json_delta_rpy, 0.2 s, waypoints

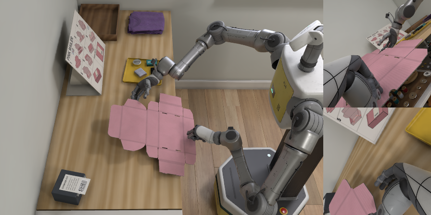R 761 -180 849, 29 95 -12, 71 -30 -64, 65, tips 12 10 134, 25 91 136, 6 91 135, -11 92 131. L 497 24 775, 48 -23 -85, -77 36 -53, 0, tips 22 -47 87, 19 -50 134, 7 -47 81, -11 -44 71. Base. Camera 727 1115 2292, -4 -65 -76, -100 3 3

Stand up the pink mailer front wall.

{"right": {"position": {"x": 6.7, "y": 28.0, "z": -2.2}, "rotation": {"roll": -0.1, "pitch": -0.1, "yaw": 0.0}, "grip": 0.63, "thumb": {"thumb_x": 0.2, "thumb_y": 0.3, "thumb_z": 0.0}, "index": {"index_x": 0.0, "index_y": -0.3, "index_z": -0.1}, "middle": {"middle_x": 0.0, "middle_y": -0.7, "middle_z": 0.0}, "ring": {"ring_x": 0.0, "ring_y": -0.1, "ring_z": 0.0}}, "left": {"position": {"x": 0.2, "y": 0.2, "z": -0.3}, "thumb": {"thumb_x": 0.4, "thumb_y": -0.4, "thumb_z": 0.1}, "index": {"index_x": -0.8, "index_y": -3.4, "index_z": 0.7}, "ring": {"ring_x": 0.1, "ring_y": -0.2, "ring_z": 0.5}}, "base": {"forward": 0.1, "left": 0.0, "turn_left": 0.0}}
